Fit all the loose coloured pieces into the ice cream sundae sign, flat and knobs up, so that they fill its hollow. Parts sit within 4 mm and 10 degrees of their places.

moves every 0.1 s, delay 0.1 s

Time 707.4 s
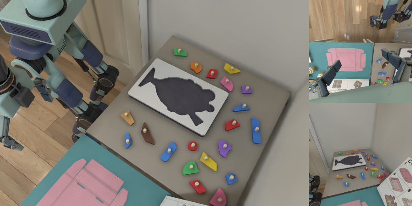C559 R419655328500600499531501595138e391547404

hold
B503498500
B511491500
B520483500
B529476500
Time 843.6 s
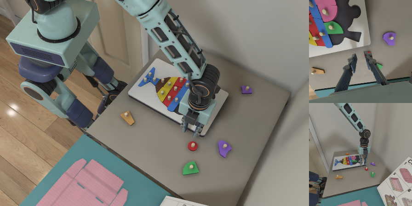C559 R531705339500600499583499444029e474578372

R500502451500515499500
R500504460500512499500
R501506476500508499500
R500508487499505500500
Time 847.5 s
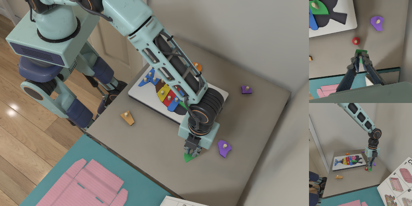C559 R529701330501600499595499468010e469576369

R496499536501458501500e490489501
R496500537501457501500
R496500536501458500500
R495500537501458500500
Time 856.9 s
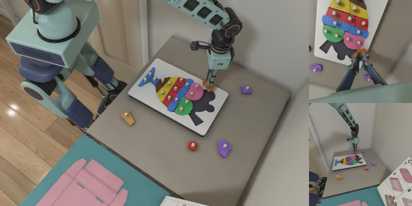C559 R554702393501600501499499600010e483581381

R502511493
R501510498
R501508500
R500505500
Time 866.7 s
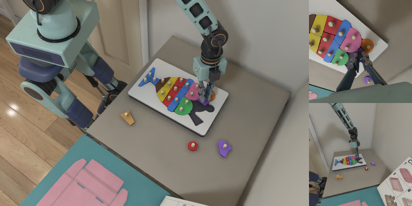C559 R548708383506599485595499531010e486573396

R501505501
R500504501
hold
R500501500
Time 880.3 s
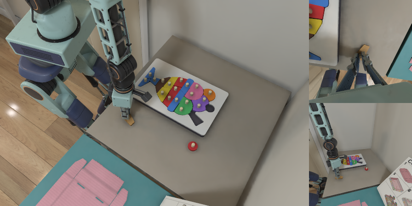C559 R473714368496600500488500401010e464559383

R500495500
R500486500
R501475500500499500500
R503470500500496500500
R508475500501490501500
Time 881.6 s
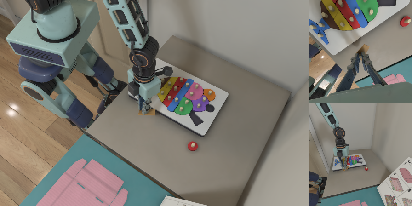C559 R494700366497600496574499433010e459553387

R532500497501458499500
R532500497501458499500e501512482
R531500496500458499500e501513481
R531500496500458499500e502514482
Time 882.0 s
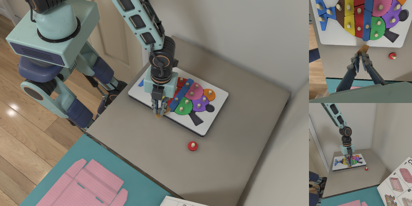C559 R509700364500600495600500498010e460558380

R532500497500458499500e503516482
R532500497500458499500e503518481
R531500497500458499500e503519481
R531500497500458499500e504521481
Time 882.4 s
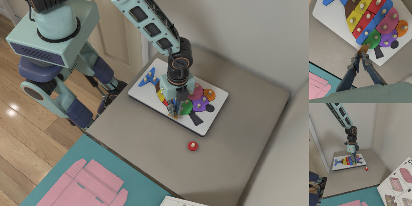C559 R521700363503600496586499551010e461566372

R531501497500459499500e505523482
R530501497500460499500e506524483
R527502497500464499500e506523486
R520505498499473499500e506519490
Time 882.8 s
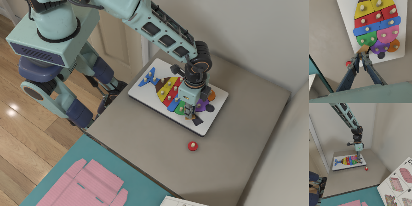C559 R536701361506600499536499593010e463576364

R514508499499481499500
R508510500500489499500
R503510500500496500500
R501509500
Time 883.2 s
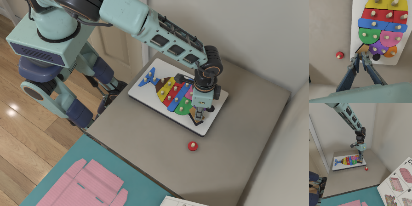C559 R540704361506600499518499598010e466581362

R500508500500500500500
R499505500
R500503500
R500501500
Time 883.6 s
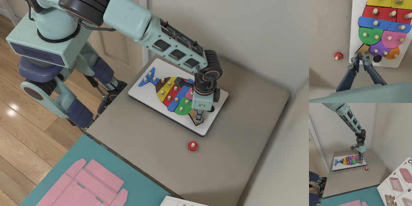C559 R540707361506600499518500598010e467583362

hold
hold
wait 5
R500502500
R499503500
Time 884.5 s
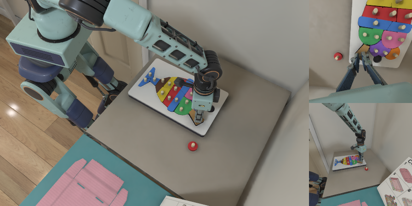C559 R540707361506600499518500598010e467583362

R500505500
R500505500500499500500
R500505500
R500504500
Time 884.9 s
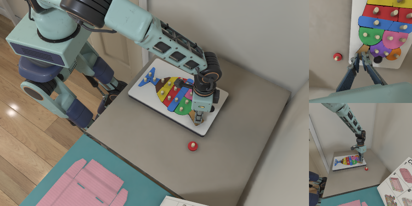C559 R540709361506600499517500599010e467584362

R500502500
R500502500
hold
hold
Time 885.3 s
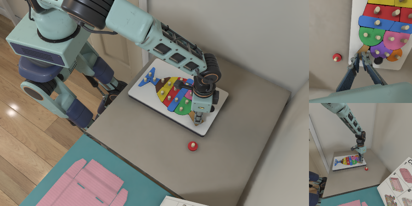C559 R540710361506600499517500599010e468584362

R500500500500500500510
R500500500500500500508
hold
R500501500
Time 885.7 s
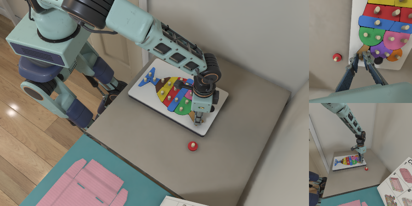C559 R540710361506600499517500599019e468584362

R500500500
R500494500
R500488499500500500511
R498487493500502500500
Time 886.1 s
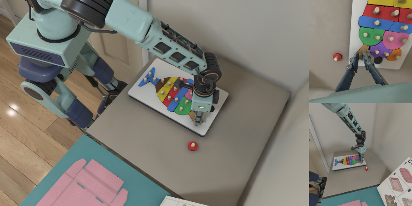C559 R540708361506600499517500599022e467583362

R496489485500506501500
R494494472501511502500
R492498462501515503500e492509488
R490502459501516503500
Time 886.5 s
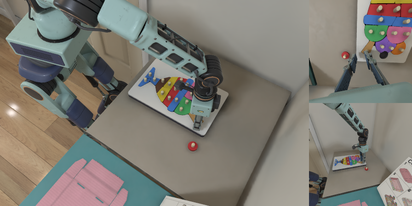C559 R537704350503600499532499595030e464583359

R491503462501515502500
R494506474500511501500
R497508485500506501500
R499509494
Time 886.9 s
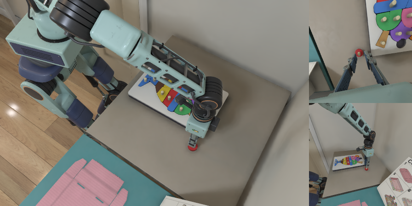C559 R534707338501600501547499588030e463588356

R500508498
R500505500
R500503501
hold
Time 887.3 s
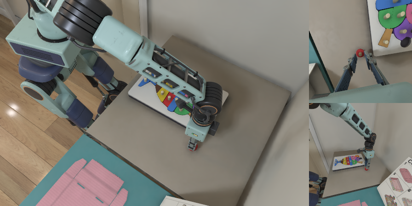C559 R534709337501600500547499588029e463589356

R500501500
hold
hold
R500503500499500500500
R500507499
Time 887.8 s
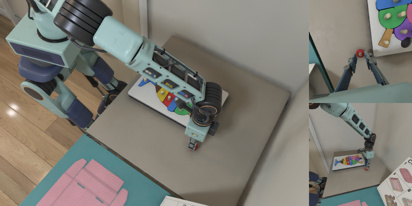C559 R534710337501600500547500588030e464590356

R500510500
R500511499500500500494
R500508500
R500505500
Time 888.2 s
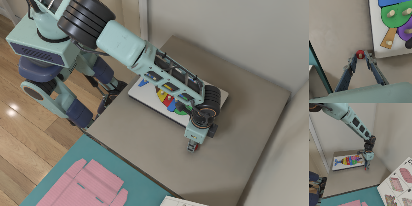C559 R534714337501600500547500588024e465592355

R500503500500500500490
R500503500500500500490
R499503500500500500482
R499502500
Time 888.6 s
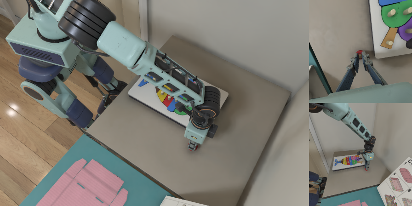C559 R534714337501600499547500588011e465592355

hold
hold
hold
hold
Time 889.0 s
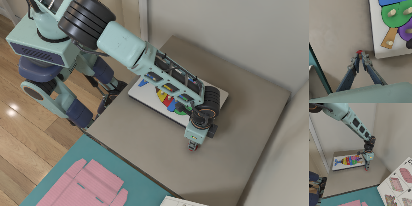C559 R534714337501600500547500588010e465592355

R499495500
R500487500
R501476501e493487502
R502471504500502500500e493484503
R505474511500505500500
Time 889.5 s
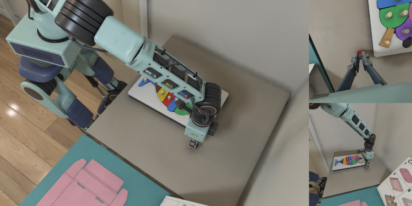C559 R534707337501600499547500588010e462587356

R510482519500508500500
R516491531500512500500
R520497539500516501500
R524500545500519501500
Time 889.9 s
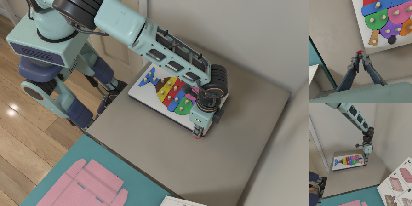C559 R539701347501600499560500580010e468582363

R526500549501519500500e523498524
R523501545500518499500e520499522
R519502538500516499500
R515505528501512500500
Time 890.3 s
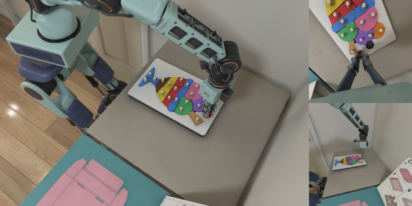C559 R550701367501600499580500560010e478581374

R510508518501507500500
R505510509500504499500
R501510503
R500509501
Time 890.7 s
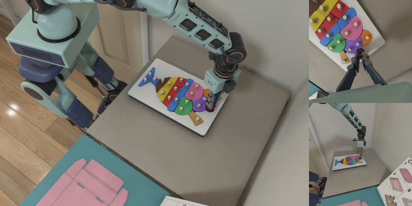C559 R553704374501600500586499552010e481583376

R500508500
R500504500
R500502500
hold
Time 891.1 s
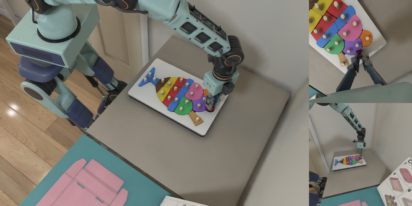C559 R553707374502600500585499552010e482585376

hold
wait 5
R500501500
R499502499
R499503499
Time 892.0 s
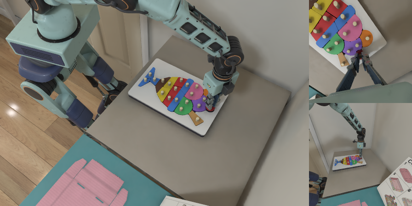C559 R553708374501600500585499552010e482585376

R500505499
R500505500500501500500
R500505500500502500500
R500503500
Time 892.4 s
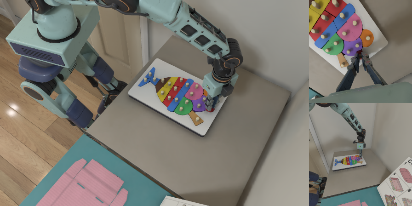C559 R553710374501600500586499550010e483586376

R501502499500501500500
R501502499
R500501500
hold
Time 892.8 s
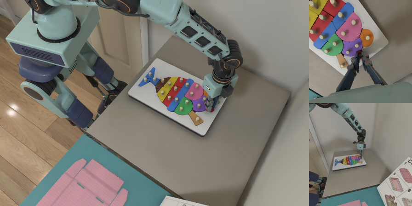C559 R553710374501600500587499550010e483587376

hold
R500501500500500500510
R500501500500500500508
hold
hold
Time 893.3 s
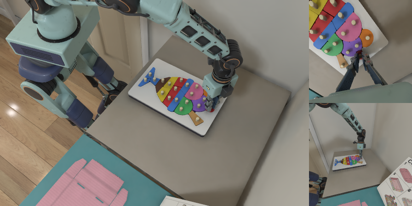C559 R554710374501600500587499550018e483586376

R499499500
R499496500
R500488500
R500479500
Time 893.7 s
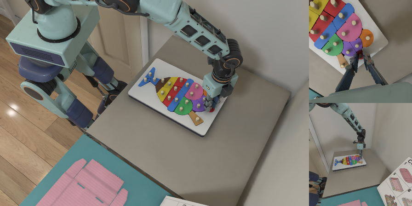C559 R553709374501600500587499550019e482585377

R497471501500500500525e489483499
R492463503
R482458507500500501540
R470456512501500501540
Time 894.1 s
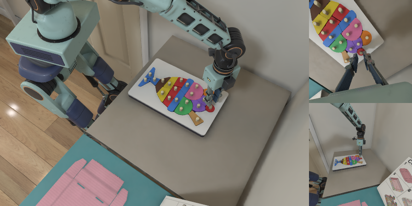C559 R551695375502600499587499550031e475574378

R461456514501500500540
R457457515500500500540
R457461516500500501540e459462514
R460468516501500502535
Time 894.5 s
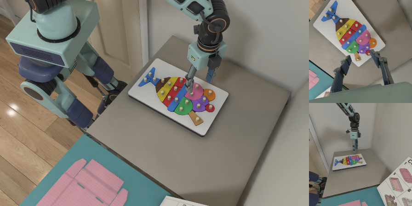C559 R534676381503600499587498550087e458554384

R466476512501500502540
R477485509501500501530
R488492505
hold
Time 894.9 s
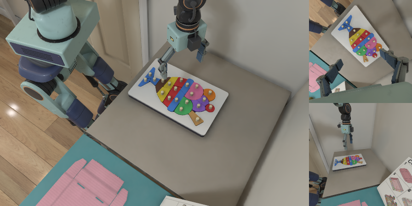C559 R521667386502600499587498550138e448546390

hold
hold
hold
hold
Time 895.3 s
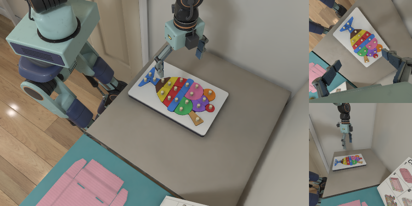C559 R521666386501600500587499550138e448546389

hold
hold
hold
hold
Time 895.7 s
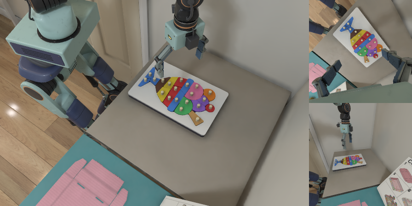C559 R521666386501600500587499550138e448546389

hold
hold
hold
hold
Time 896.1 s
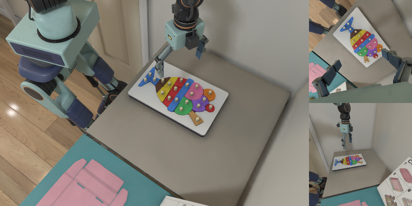C559 R521666386501600500587499550138e448546389

done
